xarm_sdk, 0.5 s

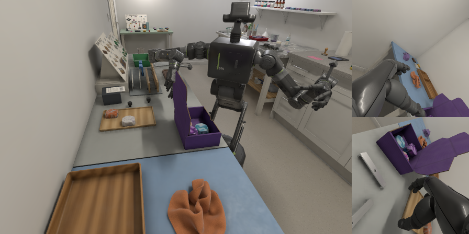R 447 -241 103, 27 -29 -92, 76 64 2, 77, tips 15 1 124, 24 93 125, 6 93 125, -10 40 66, -21 39 60. L 438 417 249, 60 -80 -6, -80 -61 2, 96, tips 15 12 123, 21 -106 124, 4 -106 125, -13 -107 122, -28 -104 102. Base. Camera 1331 270 590, -74 -39 -54, -47 88 1
right.set_servo_cartesian([447.1, -240.9, 103.1, 178.6, 23.2, 129.6])
right.set_gripper_position(679)
right.move_thumb(15.2, 0.8, 124.5)
right.move_index(23.5, 92.6, 125.3)
right.move_middle(6.4, 92.5, 124.8)
right.move_ring(-9.9, 40.3, 66.3)
right.move_little(-21.5, 38.7, 60.1)
left.set_servo_cartesian([437.9, 416.7, 249.1, 159.9, -86.2, -32.6])
left.set_gripper_position(850)
left.move_thumb(15.0, 12.0, 123.1)
left.move_index(21.1, -105.6, 124.2)
left.move_middle(4.0, -106.2, 125.3)
left.move_ring(-12.6, -106.9, 121.5)
left.move_little(-28.1, -104.4, 102.2)
base.move(0.0, 0.0, 0.0)

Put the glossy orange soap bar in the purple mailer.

right.set_servo_cartesian([555.3, -356.3, 88.3, 178.8, 24.1, 128.9])
right.set_gripper_position(680)
right.move_thumb(15.3, 0.9, 124.5)
right.move_middle(6.4, 92.7, 124.8)
right.move_ring(-10.0, 40.4, 65.6)
right.move_little(-21.3, 38.6, 60.1)
left.set_servo_cartesian([438.4, 416.5, 248.9, 159.6, -86.1, -32.3])
base.move(0.1, -0.1, 0.0)
